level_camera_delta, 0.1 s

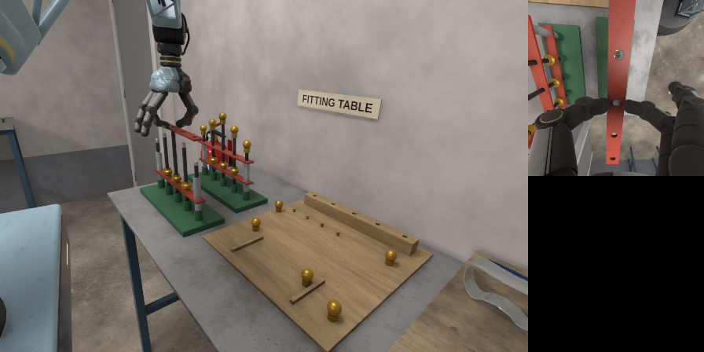R -278 186 883, -3 100 -4, -77 -5 -64, 21, tips 0 -23 159, 30 96 176, 0 22 161, -30 95 176. Camera 466, 1 36 93, 100 -4 0

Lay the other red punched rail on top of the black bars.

R500506499500500500485t500516490i500500500m500476486r500501500
